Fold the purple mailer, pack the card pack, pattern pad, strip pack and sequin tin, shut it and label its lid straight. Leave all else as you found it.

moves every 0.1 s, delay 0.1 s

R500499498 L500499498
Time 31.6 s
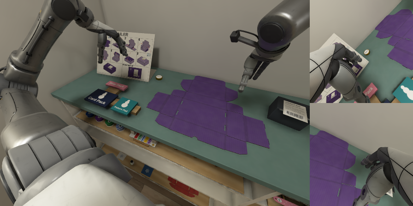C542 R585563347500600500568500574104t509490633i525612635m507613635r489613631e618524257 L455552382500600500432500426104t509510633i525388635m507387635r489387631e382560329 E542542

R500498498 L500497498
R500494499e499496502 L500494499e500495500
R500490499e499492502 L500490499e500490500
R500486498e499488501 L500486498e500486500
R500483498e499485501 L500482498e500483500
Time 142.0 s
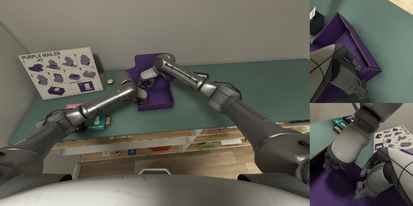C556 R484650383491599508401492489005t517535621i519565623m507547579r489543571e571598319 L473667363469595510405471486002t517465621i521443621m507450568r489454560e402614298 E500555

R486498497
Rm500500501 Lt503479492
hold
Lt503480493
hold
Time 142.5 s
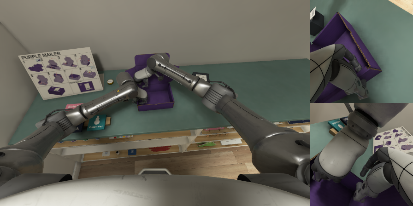C556 R478649383491599508401491489007t517534622i518568624m507547580r489543571e565598320 L473667363469595510405471486002t517465621i521443621m507450568r489454560e402614298 E500555

R502499500
R503500500
R503500499
hold
hold
Lt504479492i501509496
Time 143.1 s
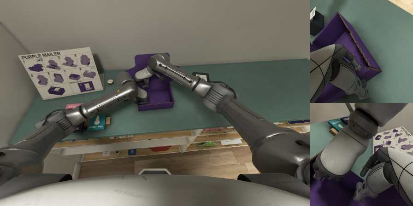C556 R478649383491599508401491489007t517534622i518568624m507547580r489543571e566598320 L473667363469595510405471486002t517465621i521443621m507450568r489454560e402614298 E500555

R500500499i500498500
R492505499t500504501i500495500
R484510498
R486512498t501505500i501495500
R494511498t501506500i501495500
R500509499t501506500i501495500
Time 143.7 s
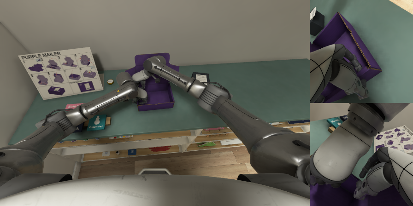C556 R473654382491599508401492489000t518539623i519563624m507547580r489543571e561599319 L474667363469595510405471485002t517465621i521443621m507450568r489454560e402614298 E500555

R501508499t501505500i500495500
R501508499t500501500 L500506498
R502510499t501506498i501495498m500500499r500500499 L500507498
R502512499t501509496i501493497m500500496r500500497 L500508498
R502514499t500504499i500499501r500500497 L500509498
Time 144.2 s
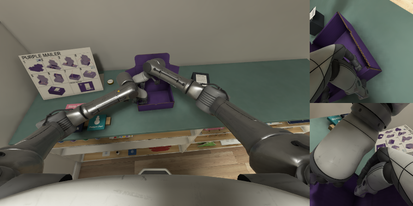C556 R473657383490599508401491489000t519544622i520556621m507547580r489543571e559600319 L474668364469595511406471485002t517465620i521442621m507450568r489454560e402614298 E500555

R503516499m500500497r500500497 L500510498
R504517499t501503499i500501502m500500497r500500497 L500511498
R504519499t501503499m500500497r500501497 Lt501480494i501513492
R503520499 L499510498t502480494
R504519498i499502505 Lt501480494
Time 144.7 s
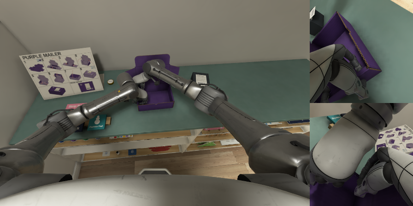C555 R472658384489599508401490489000t518543622i521555618m507547574r489544566e557600320 L474669365469595510405471485002t517465621i521443620m507450567r489454560e402614299 E500555

Rt501503499 Lt502480493
Lt502480493i502512494
Lt502480493
Lt502479493
Lt502479493
Lt502479493
Lt501483495i502510496
Rt500501500i499504506m500500501r500500501 L498506499t501494498i501504498
Rt499496501i498508506m500499503r500499504 L499504499t500501500i499500500m500500501
R505516498t499493501i498511507m500498504r500499506 L499502499i499499500m500500501
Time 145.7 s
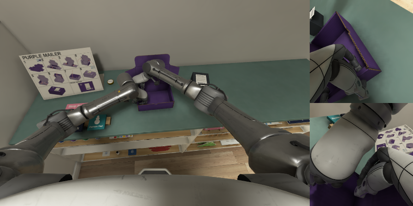C555 R472658384489599508401490489000t518542622i521555617m507547574r489544565e557600320 L474669365469595511405471485003t517466621i521444620m507451567r489454560e402614299 E500555

R505512498i498512507m500499504 L500499499m500500499
R504505498500500499500i497512508 L502498500t500501500i500498500m500500499
R503498498i497513508m500501502e503496502 L504498500t500502500i500497500
R502490498i497513509 L504497500t499506500i498491502m500501503r500501503
R500483498i497514509m500501501 L503496499t498510500i497484503m500501506r500501506
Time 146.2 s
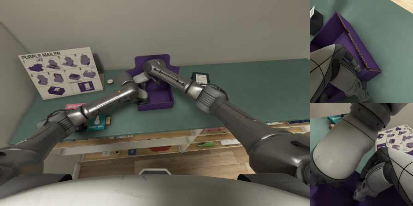C556 R473657383490599507401491489001t517536623i520560620m507546579r489543571e559600319 L474669363469595510406471485008t516470622i520441620m507450567r489454560e403614298 E500555

R500486497i499506503 L502497498t498513502i497482503m500501506r500501506
R501493497i501497498 Lt498509503i498485502m500500506r500501506
Ri501493497 Lt499504502m500500506r500502505
Ri501494497 Lt500500499m500501505
Lt501498498m500501504
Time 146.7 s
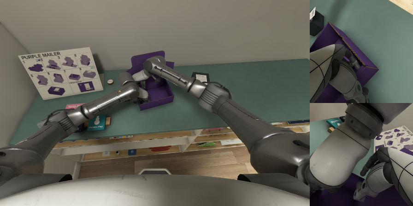C556 R473653382490599508401491489006t517536623i518569625m507547580r489543571e561599319 L475668363469595510405471485032t514483624i517419624m507452576r489456569e403614298 E500555

Li500499500r500500501
L501499498
hold
L501499498
hold
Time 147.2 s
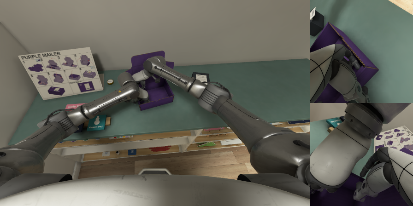C556 R473653382490599508401491489005t517536623i518566624m507547580r489543571e561598319 L475668363469595510405471485030t515481622i516418624m507453580r489457571e403614298 E500555

hold
R517489506500493500500t500499500i500502500 L502492501501493498500
R535480513500487500500t499495500i499505500 L503483503501487495500
R545478512501487500500t499492500i499508500 L503479503502488492500
R548483506502489499500t498490500i498510500 L501478501503492489500
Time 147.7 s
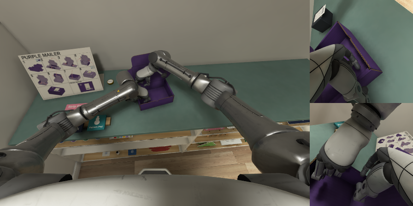C556 R483648385489599507403491477010t517533623i518570624m507547580r489543571e564594321 L476663364473596507407476474030t515481622i516417624m507453580r489457571e403615297 E500555

R551488498503494499500t498489500i499510500 L498476499504497486500
R553494492503498499500t499491500i499508500 L494474497505501486500
R554497489504500498500 L484472493503501490500
R552497490504501498500e545501485 L475471491501500494500
R544495493502505499500 L476476493500495496500
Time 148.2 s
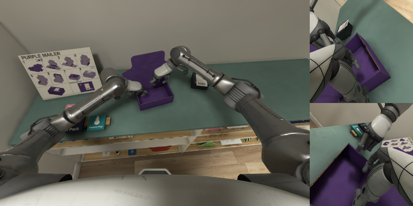C556 R511643384491599513405496470029t515520623i516582624m507547580r489543571e586594317 L472649363494599513405498469030t515481622i516417624m507453580r489457571e393615289 E500555

R534493497499510500500 L482482497499489496500
R523493500497514500500 L487486499497486496500
R517493501496516501500 L489487500497484495500
R515492502496518501500 L490488501497484495500
R514491502496518501500 L492487500498484495500
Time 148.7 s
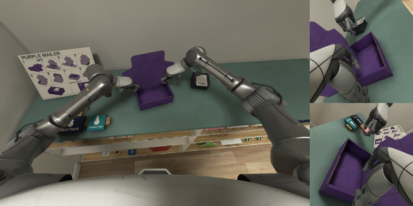C556 R526640383494599512400495493030t515519623i516583624m507547580r489543571e602594310 L463640362501600509415505448030t515481622i516417624m507453580r489457571e385614283 E500555

R514491502496518501500 L492487500498483496500
R514490503496518501500 L492488500498485496500
R514490503496518501500 L495493500499491497500
R513492503496518501500
R514491503496518501500
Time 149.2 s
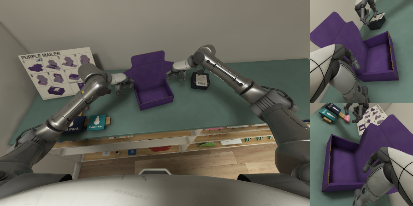C556 R533635385495600506404494528030t515519623i516583624m507547580r489543571e608594306 L459634362507600506430509429030t515481622i516417624m507453580r489457571e386617279 E500555

R513491503497516500500
R508495501498510500500
hold
L500499499
hold
hold
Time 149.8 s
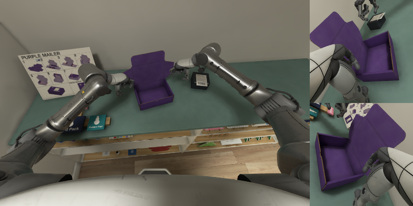C556 R538632386495600502412495546030t515519623i516583624m507547580r489543571e612594303 L460634363506600506430509429030t515481622i516417624m507453580r489457571e386617279 E500555

hold
R500498498
L500498498
hold
L500499499
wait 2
B501496501
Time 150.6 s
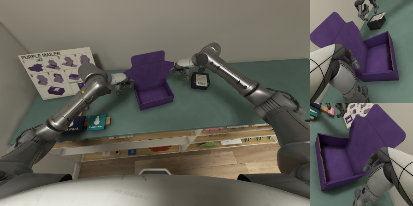C556 R538632386495600502411495546030t515519623i516583624m507547580r489543571e612594303 L460634362506600506430509429030t515481622i516417624m507453580r489457571e386617279 E500555

B502485505
B504469511
B507456516
B508449518
B508447518
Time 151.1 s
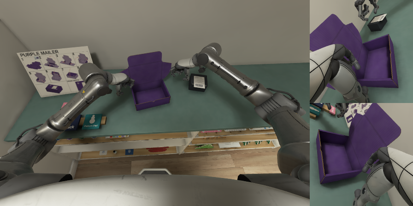C556 R539632386495600502411495546030t515519623i516583624m507547580r489543571e611594302 L461634363506600506430509429030t515481622i516417624m507453580r489457571e385617280 E500555

R498499499 B507452517
B506463514
B504477508
hold
hold
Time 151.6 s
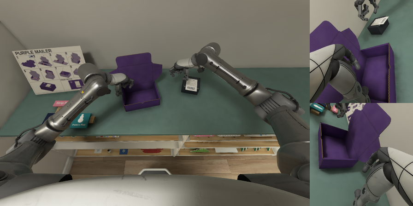C556 R536632386495600502411494546030t515519623i516583624m507547580r489543571e609594303 L458634362506600506430508429030t515481622i516417624m507453580r489457571e383617279 E500555

L497499498500500500500
hold
hold
hold
hold
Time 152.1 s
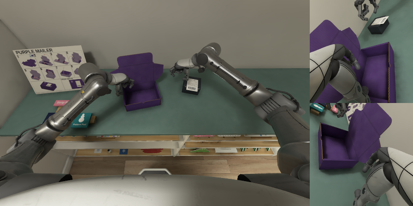C556 R538632386495600502411495546030t515519623i516583624m507547580r489543571e612594303 L459634362506600506430508429030t515481622i516417624m507453580r489457571e386617279 E500555

hold
hold
hold
E504500
E524502
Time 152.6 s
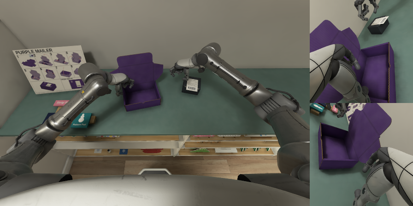C556 R538632386495600502411495546030t515519623i516583624m507547580r489543571e612594303 L460634362506600506430508429030t515481622i516417624m507453580r489457571e386617279 E500555

E553505
E578508
E584508
E566506
hold
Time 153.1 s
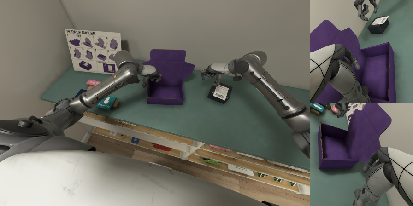C557 R585632366496600504430495572030t515519623i516583624m507547580r489543571e629594264 L503634369507600504411508455030t515481622i516417624m507453580r489457571e407616313 E518557

hold
hold
hold
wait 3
Lt500502501i500497500m500500501
Lt497512507i500482502m499498512r499500506
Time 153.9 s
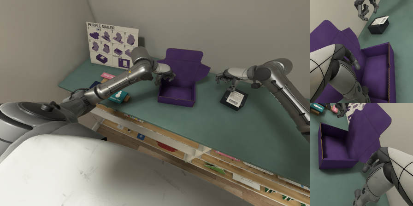C558 R597632358496600504437495578030t515519623i516583624m507547580r489543571e631594253 L515633368508600503408508463030t515481622i516417624m507453580r489457571e415616321 E524557

Lt494529509i503461498m498473535r498488531
Lt493543500i505457493m498430538r497448549
Lt494545485i507466491m501417519r498411531
Li506477489m502440499r501415502
Lm501474493
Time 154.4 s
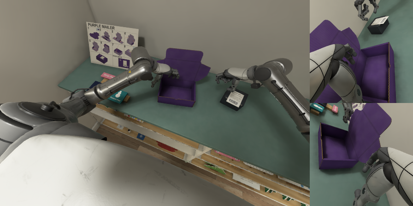C558 R597632358496600504437495578030t515519623i516583624m507547580r489543571e631594253 L515633368508600503408508463104t507524626i522366618m506377621r486387622e415616321 E524557

Lm500487494r502483491
hold
Lm500495497
R499498498500501500500 L488500501500498500500t500499500i500504504m500504504r500503503
R499497498500503500500 L466501504499493500500t501495503i500508507m500509508r500507507
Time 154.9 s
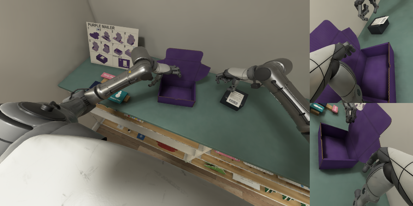C558 R596631358496600504437495578030t515519623i516583624m507547580r489543571e631594253 L515633368508600503408508462104t506539615i525357612m506358613r489357609e415616321 E524557

R498496497501505500500 L450502506499490499500t501492507i500510510m500511511r500510509
R497496497501505500500 L446503506498490499500t501490509i500511509m500511509r500511509
R498496497501505500500 L446503506498490499500t501489508i500505505m500505504r500506505
R499497498500505500500 L447504507499490500500t500495504i500505504m500504503r500505504
R500497498500505500500 L448504507499490500500i500504503r500504503e472493476
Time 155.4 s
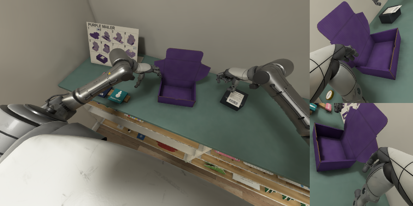C558 R596630357497600505445494583030t515519623i516583624m507547580r489543571e632595251 L488635372509600502416509446104t507526625i525370624m506372625r489370620e396614310 E524557

R500497497501505500500 L448503507498489500500
R499497497501505500500 L448503507498489500500t500499500
R499496497501505500500 L448503506499490500500
R499496497500505500500 L447503506499490501500t499500500i500502501m500502500
R499497497500505501500 L448503507498490501500t500500499i501500500m500501500
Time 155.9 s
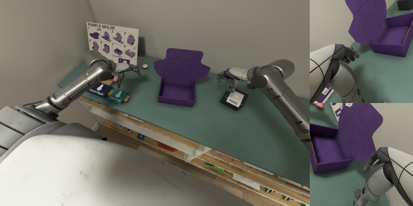C558 R596629357497600506453493588030t515519623i516583624m507547580r489543571e632597249 L459637377510600501428508431104t507524626i525374627m506373627r489374623e380608296 E524557

R499497498500506501500 L448503507498490500500t500499500i500499500e485491481
R500497497501506500500 L448503507499489500500m500499500
R500496497501505500500 L448503506499489500500
R500496497500505500500 L448502506499490500500
R499497497500505500500 L448504506498490500500
